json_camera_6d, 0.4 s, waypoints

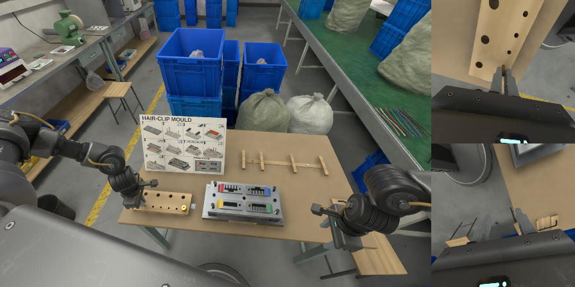R 358 297 557, 0 66 75, 20 -74 64, 52. L -318 257 750, 0 65 76, 5 76 -65, 7. Base. Camera 800, 0 -66 -75
{"right": {"position": [0.358, 0.297, 0.557], "rotation": [-0.979, -0.153, 0.134, 0.204, -0.738, 0.643], "gripper": 0.052}, "left": {"position": [-0.318, 0.257, 0.750], "rotation": [0.999, -0.033, 0.033, 0.046, 0.755, -0.654], "gripper": 0.007}, "base": [0.000, 0.000, 0.000]}

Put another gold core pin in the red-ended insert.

{"right": {"position": [0.358, 0.297, 0.557], "rotation": [-0.979, -0.153, 0.134, 0.203, -0.739, 0.642], "gripper": 0.052}, "left": {"position": [-0.309, 0.214, 0.703], "rotation": [0.999, -0.033, 0.033, 0.046, 0.755, -0.654], "gripper": 0.000}, "base": [0.000, 0.000, 0.000]}
